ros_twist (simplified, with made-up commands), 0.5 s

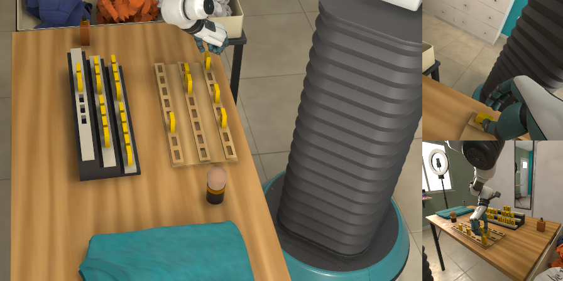R 109 -446 83, -20 -17 -97, -64 77 0, 21, tips 15 29 125, 24 65 126, 7 65 125, -10 40 66, -21 39 59. Base. Camera 1541 267 1322, -64 -30 -71, -48 87 6

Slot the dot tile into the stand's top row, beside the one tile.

twist: {linear: {x: 0.004, y: 0.000, z: -0.017}, angular: {x: 0.00, y: 0.00, z: -0.02}}
gripper: {position: 0.019}
thumb: {thumb_x: 0.000, thumb_y: 0.005, thumb_z: 0.000}
index: {index_x: 0.000, index_y: -0.006, index_z: 0.000}
middle: {middle_x: 0.000, middle_y: -0.005, middle_z: 0.000}
ring: {ring_x: 0.000, ring_y: 0.000, ring_z: 0.000}
little: {little_x: 0.000, little_y: 0.000, little_z: 0.000}
cmd_vel: {linear: {x: 0.000, y: 0.000}, angular: {z: 0.000}}
